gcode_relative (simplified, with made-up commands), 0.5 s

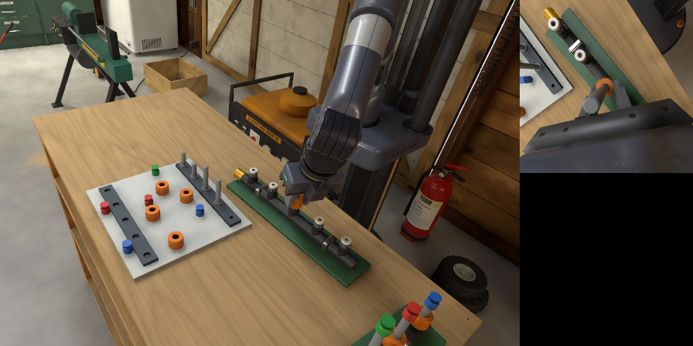R 477 206 78, -12 -33 -94, -95 33 1, 29. Base. Camera 928 588 577, -53 -60 -60, -79 60 10

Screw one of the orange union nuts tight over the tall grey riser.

G91 G1 X3.5 Y-5.0 Z-0.3 A-0.2 B-0.3 C-59.9 S0.5
